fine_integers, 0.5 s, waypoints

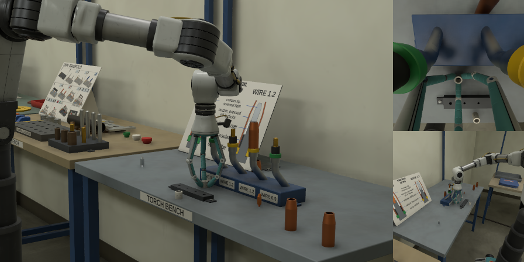R 519 -293 15, 0 0 -100, -64 -77 0, 14, tips 0 -14 199, 12 7 199, -11 6 199. Base. Camera -818 -1569 482, 70 69 -17, 70 -71 1
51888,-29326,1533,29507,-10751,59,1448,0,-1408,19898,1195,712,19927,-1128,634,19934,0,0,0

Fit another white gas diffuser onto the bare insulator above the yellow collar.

51913,-29364,4592,29507,-10749,60,8,0,-201,19469,-414,-239,19211,668,-391,19209,6,-1,3
